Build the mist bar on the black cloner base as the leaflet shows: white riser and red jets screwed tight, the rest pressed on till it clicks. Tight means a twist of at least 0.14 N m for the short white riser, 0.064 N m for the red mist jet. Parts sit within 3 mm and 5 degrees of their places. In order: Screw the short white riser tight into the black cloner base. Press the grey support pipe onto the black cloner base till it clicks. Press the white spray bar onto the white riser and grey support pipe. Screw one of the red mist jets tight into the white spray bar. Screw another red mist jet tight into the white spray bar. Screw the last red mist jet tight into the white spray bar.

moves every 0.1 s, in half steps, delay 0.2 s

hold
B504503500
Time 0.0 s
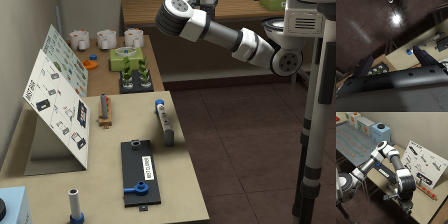C527 R531627662499600500477500403110e500593581

B513509500
B521514500
B521513500
B511507500
hold
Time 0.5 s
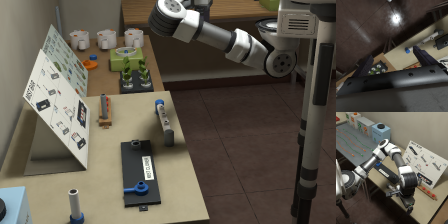C527 R524627659499600500477500403110e495592579

hold
hold
hold
hold
hold
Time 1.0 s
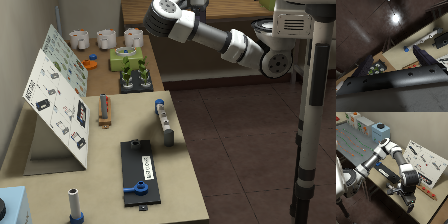C527 R523627659500600500477500403110e492593578

hold
hold
R491504484500490500460
R482508467500478500460
R469516441500462500460
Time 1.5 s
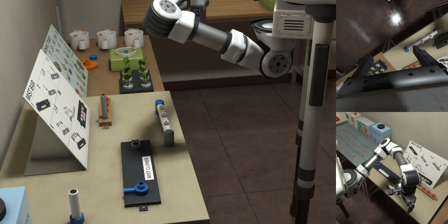C527 R522627658499600500480500402110e492593576

R458522420500448500460
R453524408500440500462
R451524406500438500500
R449524406500438500500
R449524406498438500500
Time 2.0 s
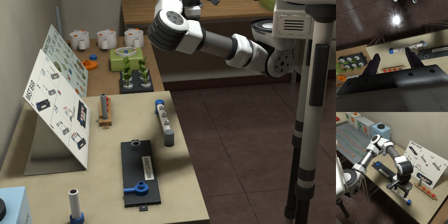C527 R512633637499600500526501404060e498596551

R451526406498438500500
R451526406500438500500
R451524406500438500500
R451524406498438500500e569512429
R449524408498438500500e569506439
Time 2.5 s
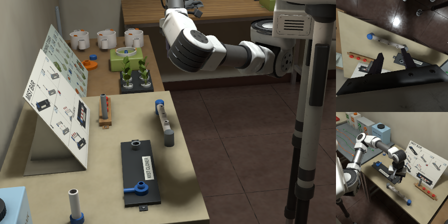C527 R500639614499600500571501430049e511601529

R449526408500438500500
R449526406500438500500
R451526406498438500500
R449524406498440500500
R449524408500440500500
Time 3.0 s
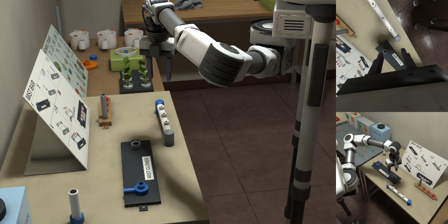C527 R486646589500600500598500480049e529605513

R451526408500438500500
R451526406498438500500
R449524406498438500500
R449524406498438502500
R449526406498438502500
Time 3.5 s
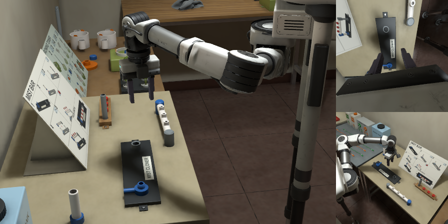C527 R473653564501600500593499537049e540607506

R451526406500438500500
R449526406500440500500
R449526408498440500500
R449524408498438502500
R449524408498438502500
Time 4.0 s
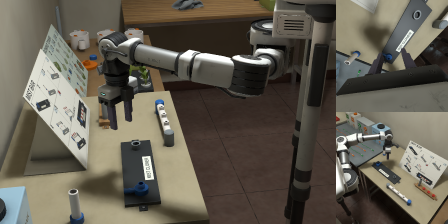C527 R460659538501600500558499582049e543609505

R449524406498438500500
R447526406498438500500
R447526408498438502500
R447524408498440502500
R449524408498440500500
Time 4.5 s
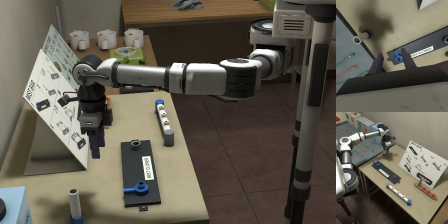C527 R447666513501600500503500600049e537612507

R452522414498444500500
R461518436498456502500
R474512457498470502500
R487504479500486502500
hold
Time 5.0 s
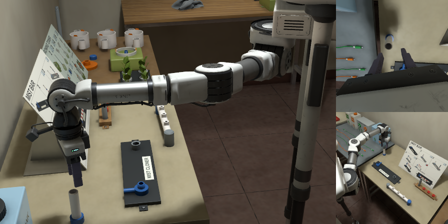C527 R436672491501600500453500589049e522617514

hold
R498500502498500500500
hold
hold
hold
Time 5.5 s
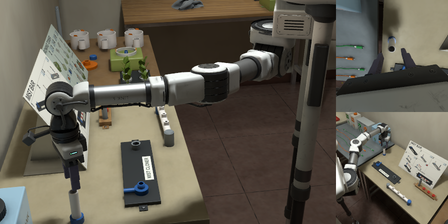C527 R435673490500600500452500588049e521618515

R498518500
R498540498
R498562498
R498570500
R498564500
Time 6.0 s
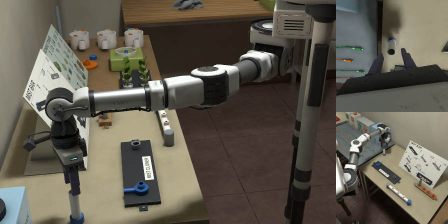C527 R435678490500600500452500588049e521620515

R500548500
R500528500
hold
hold
R500500500500500500471
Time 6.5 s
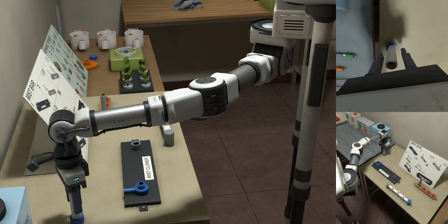C527 R434691490501600500452500588049e521627514

hold
hold
hold
hold
hold
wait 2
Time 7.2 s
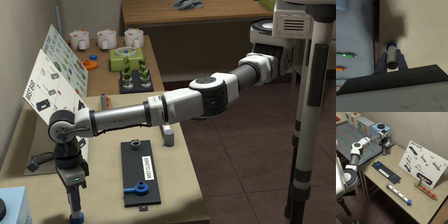C527 R434691490501600500452500588024e521627514

R500484500500486500500
R502468502500468500500
R508456506500450500500
R519454515500438500500
R542464532502424500500
R562476549502412500500
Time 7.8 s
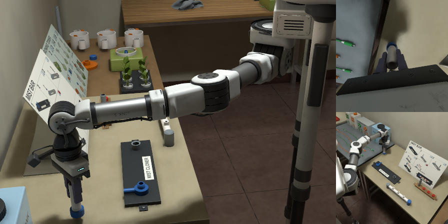C527 R435684491500600500430500571024e522623514

R575484558502406500500
R579486564502402500500
R579486564502400500500e577470474
R579484564502402498500e573472480
R579484562502404498500
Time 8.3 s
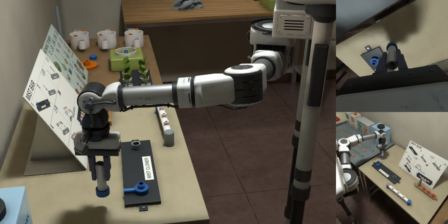C527 R453678505499600500400499496024e541615504

R573486558502408498500
R556490545502430500500
R538494530502454500500
R517498515502476498500
R504498506
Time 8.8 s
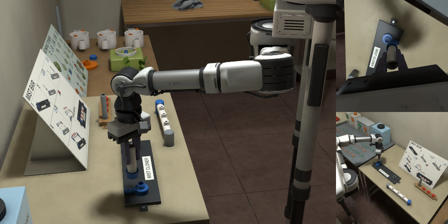C527 R471675519499600500430499428024e558606501

hold
hold
R500500498
hold
hold
hold
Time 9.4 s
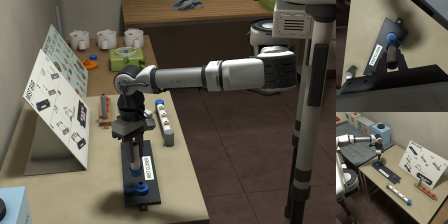C527 R472675520500600500435500424024e559605501

R508508494500490500500
R513518487500480500500
R515522483500474500500
R515522483500476500500
R509518490500486500500
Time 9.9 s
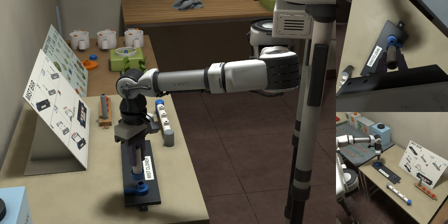C527 R474677518500600500443500418024e561605501

R504514498
R500510500
R500508500
R500508500
R500506500500508502500
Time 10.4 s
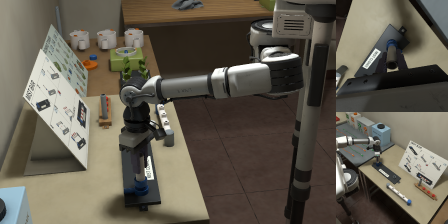C527 R475681516500600501450500413024e563606500

R500504498500546500500
R498506498500588500500
R498506498500608500500e502526494
R498506498500612502500
R498506498500614502500
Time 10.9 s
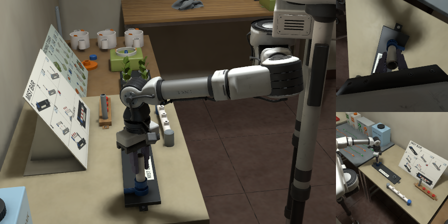C527 R475682517500600500419500442024e563608500

R498506498500614500500
R498506498500614500500
R498506498500614502500
R498506498500614502500
R498504498500614500500e500524496
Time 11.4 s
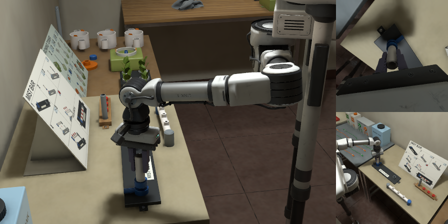C527 R475682517500600500413500549024e563614499

R498504500500614500500
R498504500500614502500
R498504500500616502500
R500504498500616500500
R500504500500614500500
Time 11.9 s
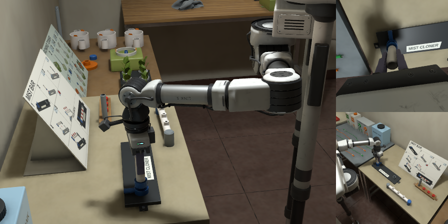C527 R475682517501600500488500599024e563617498

R500504500502614500500
R500504498502614500500
R500504498500614502500
R500504498500614502500
R500504498502614500500
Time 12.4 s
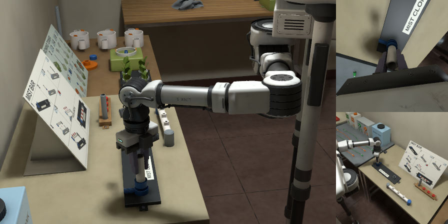C527 R475682517500600499585500552024e563620498

R500504498502614500500
R500504498500614500500e504520498
R500504498500614500500
R498504498502614500500
R498504498502614500500
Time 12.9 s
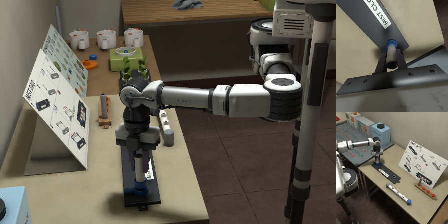C527 R475682517500600499593500462024e563622498

R498504498500614502500
R498504498500614502500
R498504498500606500500
R498504498500568500500
hold
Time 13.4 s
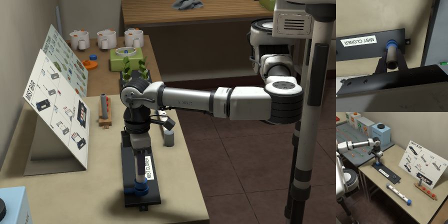C527 R475682517500600499506500400024e564624498

R498504498500506500500
hold
hold
R498504498502500500510
R498504498502500500508
hold
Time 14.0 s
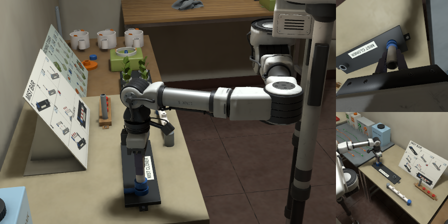C527 R475682517500600500494500400024e564624498

R498504500500500500500
R500500502500492500500
R500498500500454500500
R500500498500412500500
R500500500500392500500
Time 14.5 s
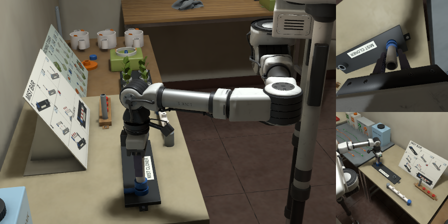C527 R475683517500600500500500400032e563624498

R502500500500388500500e502500500
R502500500500388500500
R500500500500388500500
R500498500500388500500
R500500500500388500500
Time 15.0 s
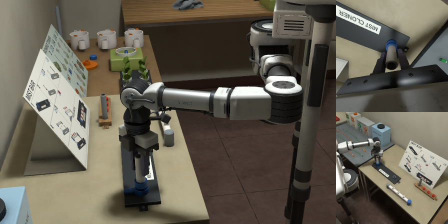C527 R475683516499600499578500437032e564623498

R500500500502386500500
R500500500502386500500
R500500500500388498500
R500500500500388498500e498498500
R500498500500388500500
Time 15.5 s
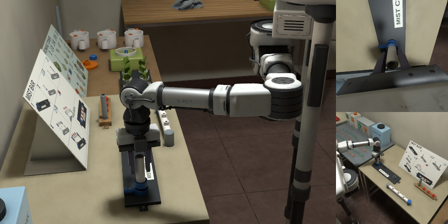C527 R475683516500600500589500545032e563620498

R500500500500388500500
R500500500500388500500
R500500500500388500500
R500498500500388500500
R500500500500388500500
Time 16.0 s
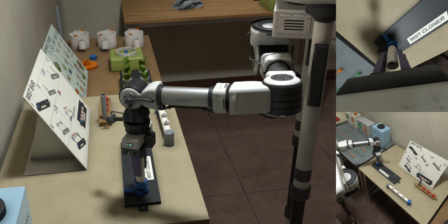C527 R475683516500600500507500600032e563618498

R500500500500388498500
R500500500500388498500
R500500500500386500500e500490502
R500500500500386500500
R500498500500388500500
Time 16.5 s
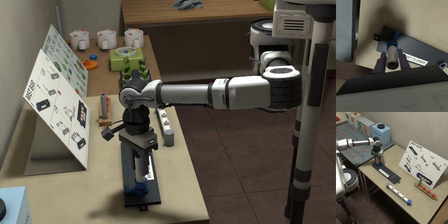C527 R475682516501600500424500565032e563615499

R500498500500388500500
R500500500500388500500e500488502
R502500500500388498500
R500500500500388498500
R500500500500394500500
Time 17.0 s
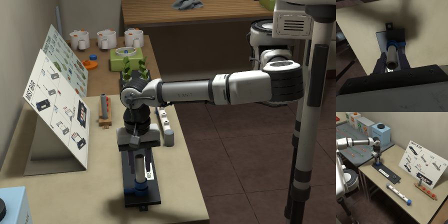C527 R475682516500600500405500468032e563611499

R500500500500434500500
R500500500500476500500
hold
R500500500500500500488
hold
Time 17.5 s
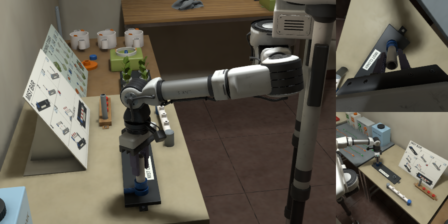C527 R475682516500600500449500414032e563607500

hold
hold
hold
hold
R498500500500508500500
R498500500500546500500
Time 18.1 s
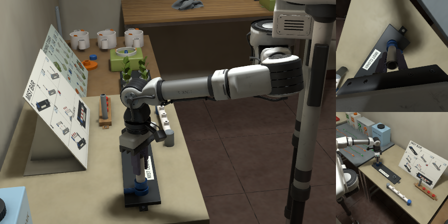C527 R475682517500600500449500414024e563607500

R498500500500588500500
R498500500500610500500e504524494
R500500500500614502500
R500500500502614502500
R500500500500614500500
